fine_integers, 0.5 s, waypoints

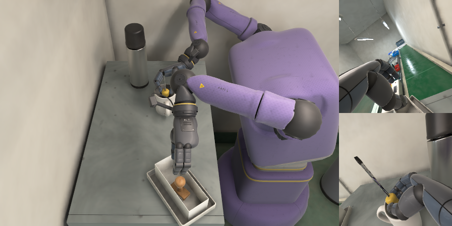R 558 127 106, 13 85 -51, 98 -17 -3, 19, tips 16 24 105, 26 58 106, 7 58 106. L 524 485 192, 11 34 -93, 20 -93 -31, 42, tips 17 -11 106, 26 -69 107, 7 -69 107. Camera 538 890 814, 1 -68 -74, -100 -1 0
55845,12655,10591,-17583,-14473,-9683,1906,1644,2364,10512,2632,5831,10610,718,5829,10610,52398,48544,19195,-27860,-2600,-2082,4197,1721,-1148,10562,2632,-6905,10672,718,-6905,10672

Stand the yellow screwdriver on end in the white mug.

55858,12648,10450,-17595,-14464,-9674,479,1844,3064,10312,2632,5331,10410,718,5529,10510,52388,48521,19207,-27857,-2602,-2087,4265,1691,-1073,10560,2632,-6917,10678,718,-6869,10670
